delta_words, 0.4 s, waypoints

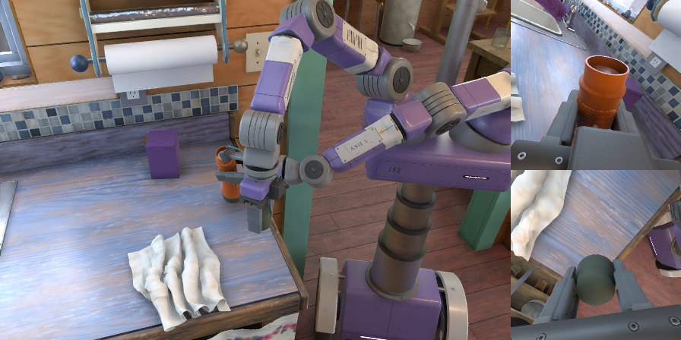R 14 638 687, 0 100 1, 45 -1 89, 45. L -73 617 847, -95 13 27, 20 -37 91, 43. Camera 1676, 0 59 80, 100 0 0

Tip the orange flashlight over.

R right 3 down 86 near 5 cw 13 close 10 L right 1 up 4 away 14 tipaway 14 tipright 3 close 10
